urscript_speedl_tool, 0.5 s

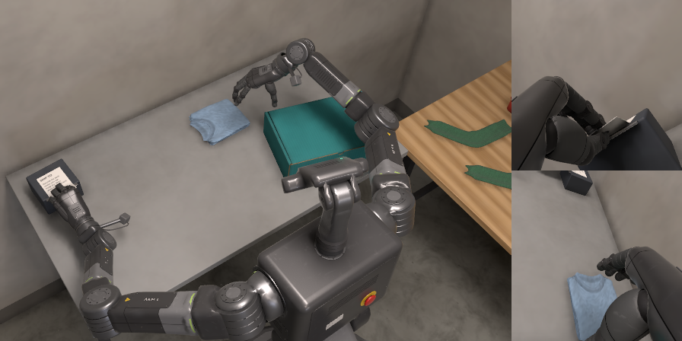R 45 1367 1283, -10 99 -8, -99 -11 -4, 96, tips 15 -12 123, 21 105 124, 4 106 125, -13 107 121, -28 103 103. L -507 1472 1013, -56 47 68, 30 88 -37, 0, tips 15 -40 123, 21 -50 125, 4 -51 124, -12 -50 121, -27 -49 109. Base. Camera 1560, 3 80 60, 100 -3 0

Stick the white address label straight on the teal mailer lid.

speedl(in_tool([0.000, 0.001, 0.000, 0.00, 0.00, 0.00]), a=5) # right
rq_move(0) # right
set_thumb([0.000, 0.000, 0.000]) # right
set_index([0.000, 0.000, 0.000]) # right
set_middle([0.000, 0.000, 0.000]) # right
set_ring([0.000, 0.000, 0.000]) # right
set_little([0.000, 0.000, 0.000]) # right
speedl(in_tool([0.000, -0.042, -0.004, -0.03, 0.00, 0.00]), a=5) # left
rq_move(254) # left
set_thumb([0.000, 0.000, 0.000]) # left
set_index([0.000, 0.000, 0.000]) # left
set_middle([0.000, 0.000, 0.000]) # left
set_ring([0.000, 0.000, 0.000]) # left
set_little([0.000, 0.000, 0.000]) # left
set_base([0.000, 0.000, 0.000])
